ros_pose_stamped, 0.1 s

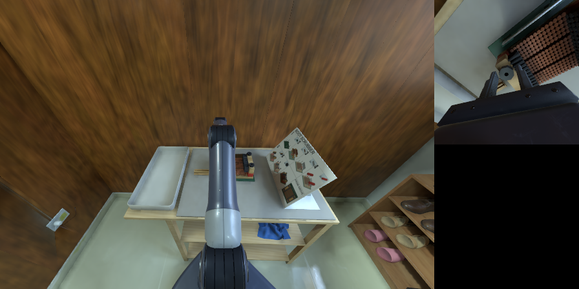R 493 -464 928, 1 0 -100, -92 -38 0, 41. Base. Camera 0 88 1566, 54 -58 -61, -73 -68 0
pose: {position: {x: 0.4930, y: -0.4640, z: 0.9280}, orientation: {x: 0.832, y: -0.555, z: 0.004, w: 0.000}}
gripper: {position: 0.0408}
base: {forward: 0.0000, left: 0.0000, turn_left: 0.000}

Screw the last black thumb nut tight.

pose: {position: {x: 0.4933, y: -0.4640, z: 0.9280}, orientation: {x: 0.832, y: -0.555, z: 0.004, w: 0.000}}
gripper: {position: 0.0034}
